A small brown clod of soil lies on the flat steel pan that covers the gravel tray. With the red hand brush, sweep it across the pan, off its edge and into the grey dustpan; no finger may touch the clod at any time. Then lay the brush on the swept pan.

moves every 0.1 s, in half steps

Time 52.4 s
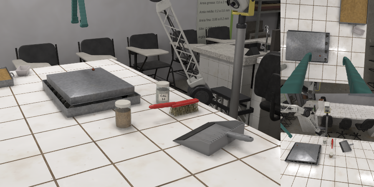C519 R405561750500600500458500591190e520512748

R500500500500500500460
R505502492500498500460
R514504484500496500460
R528508466500492500500
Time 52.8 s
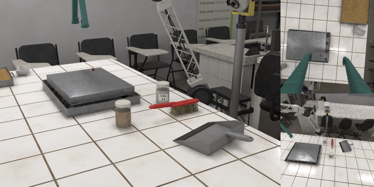C519 R406562748500600500457500590190e522511748

R545512447500488500500
R559516428500482500460
R567520419498480501460
R571522414498478501460
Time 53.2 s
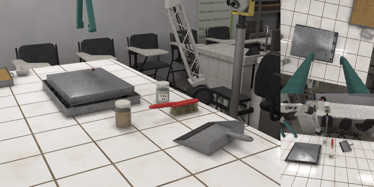C519 R419566733500600501445499583153e537505743

R573520413498478501460
R572520411497478499460
R573520413497480499460
R573522413497480499460
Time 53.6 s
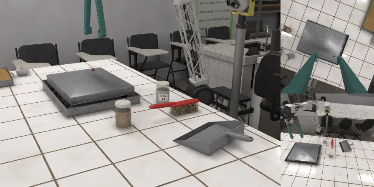C519 R434571714500600502432498574117e553501739

R573522413496478500460
R571522414494478499460
R573522413494478499466
R572522411496478498500
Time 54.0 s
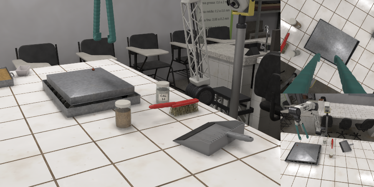C519 R450576696499600502421498562081e567498738

R572520411496478498500
R570522412495478496500
R572522411495480496500
R572522411494480499500
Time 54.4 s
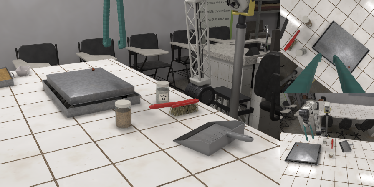C519 R465581677499600502413498549070e575497738

R572522411494478499500
R572522411495478496500
R570522412495478496500
R573522413495478496500
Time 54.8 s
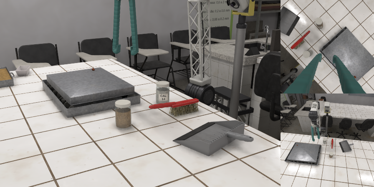C519 R478585661499600502407498536070e580497737

R572520411495478496500
R571524409495480496500
R572524411495480496500
R572522411495478496500
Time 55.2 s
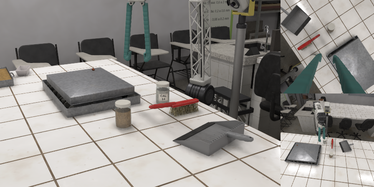C519 R495590640499600502402498519070e582497735

R569524410495478496500
R570524412495478496500
R572526411495478496500
R571526409495478496500
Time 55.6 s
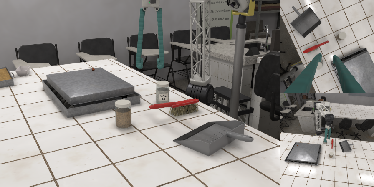C519 R511596622498600502400498503070e582497730

R569528410495478496500
R570526412497480495500
R570526412498480497500
R569530410498478497500
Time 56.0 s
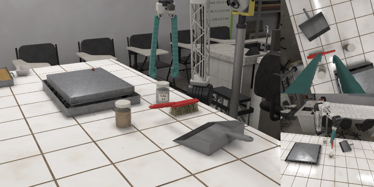C519 R526601604498600502401499487070e581499721

R569528410495478496500
R571530409495478496500
R572528411495478496500
R569530410498478497500
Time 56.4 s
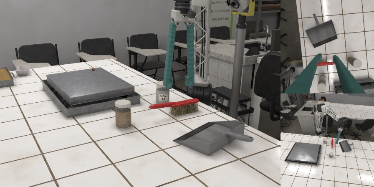C519 R541608586498600501404499472070e581501709

R568530411498480497500
R569532410497480495500
R570530412497478495500
R570530412496478498500
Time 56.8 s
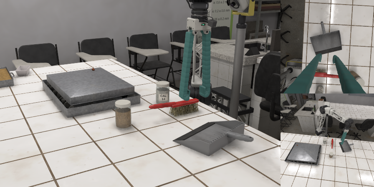C519 R556614567499600502410500457070e582505694

R570532412496478498500
R570530412496478498500
R569530410498478497500
R570530412498478497500
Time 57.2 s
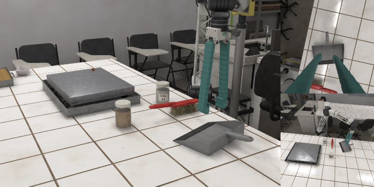C519 R571620549499600501418500443070e585511678

R570532415498480497500
R566530420496480498500
R560526426496482498500
R547518443496486498500
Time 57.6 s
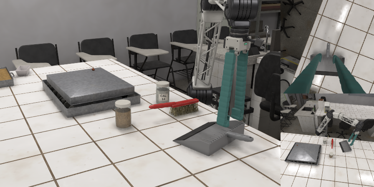C519 R584626532499600501426500432070e590518662

R531514462498490497500
R516506481
hold
hold
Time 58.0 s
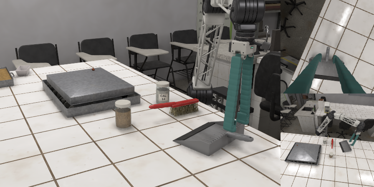C519 R587628529500600501429500430070e591521657

hold
hold
R501498502
hold
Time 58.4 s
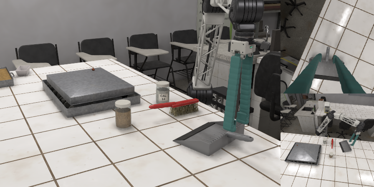C519 R587628529500600500429500430070e591521657

hold
hold
R500508500
R500518500
R499538498
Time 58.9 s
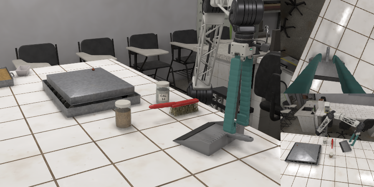C519 R587630529500600500429500430070e591521657

R499552498
R497562502
R494558506498500501468
R493544507
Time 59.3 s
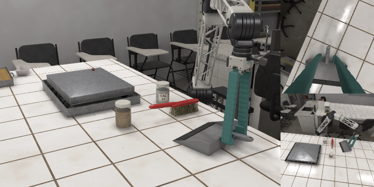C519 R587643529500600500429500430070e591521657

R496526505
R498512504
hold
hold
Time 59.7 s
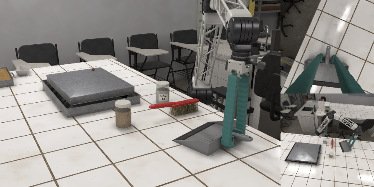C519 R586645530500600500429500430053e590521657

R500500500500500500460
R500498500500500500460
R500498500500500500461
hold
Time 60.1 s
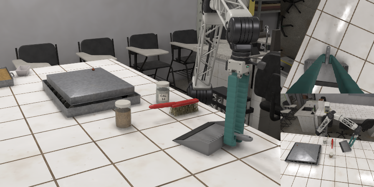C519 R586645530500600500429500430020e590521657

hold
hold
hold
hold
